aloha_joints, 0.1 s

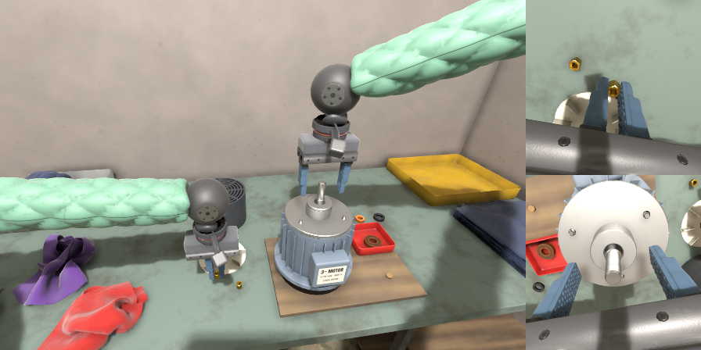R joints -16 130 20 133 120 -65 62, 542 -324 259, 0 0 -100, 22 98 0, 76. L joints 92 23 -99 120 88 -82 84, 565 -78 64, 0 0 -100, 22 97 0, 12. Torso joints 622. Camera 147 -36 566, 81 -31 -50, -36 -93 0
[1.614, 0.401, -1.727, 2.101, 1.528, -1.427, 1.475, 0.11, -0.282, 2.274, 0.356, 2.314, 2.087, -1.126, 1.074, 0.69, 0.622]

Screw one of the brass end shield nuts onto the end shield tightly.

[1.670, 0.403, -1.670, 2.102, 1.614, -1.470, 1.484, 0.00, -0.234, 2.273, 0.382, 2.281, 2.152, -1.195, 1.039, 0.69, 0.622]
